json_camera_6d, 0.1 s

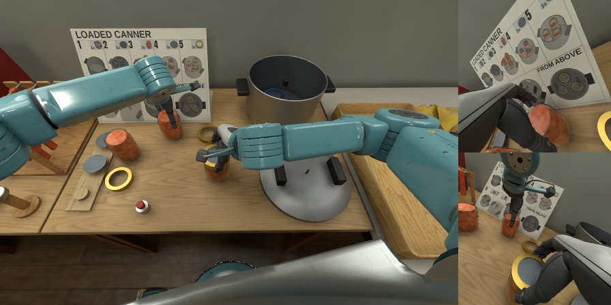R -33 7 502, -33 54 77, -5 -83 56, 69, tips 15 4 124, 24 88 126, 6 88 125. L -201 -121 603, 0 57 82, 57 68 -47, 86, tips 15 4 125, 24 -97 126, 6 -97 125. Base. Camera 1321, 0 -57 -82
{"right": {"position": [-0.033, 0.007, 0.502], "rotation": [-0.942, -0.151, -0.301, -0.048, -0.825, 0.563], "gripper": 0.069, "thumb": [0.015, 0.004, 0.124], "index": [0.024, 0.088, 0.126], "middle": [0.006, 0.088, 0.125]}, "left": {"position": [-0.201, -0.121, 0.603], "rotation": [0.823, -0.469, 0.320, 0.568, 0.678, -0.467], "gripper": 0.086, "thumb": [0.015, 0.004, 0.125], "index": [0.024, -0.097, 0.126], "middle": [0.006, -0.097, 0.125]}, "base": [0.000, 0.000, 0.000]}

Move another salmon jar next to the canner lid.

{"right": {"position": [-0.023, -0.023, 0.487], "rotation": [-0.943, -0.185, -0.277, -0.004, -0.826, 0.564], "gripper": 0.054, "thumb": [0.016, 0.029, 0.122], "index": [0.023, 0.076, 0.126], "middle": [0.006, 0.075, 0.123]}, "left": {"position": [-0.201, -0.121, 0.603], "rotation": [0.824, -0.468, 0.319, 0.566, 0.680, -0.466], "gripper": 0.065, "thumb": [0.015, -0.007, 0.125], "index": [0.024, -0.085, 0.126], "middle": [0.006, -0.085, 0.125]}, "base": [0.000, 0.000, 0.000]}
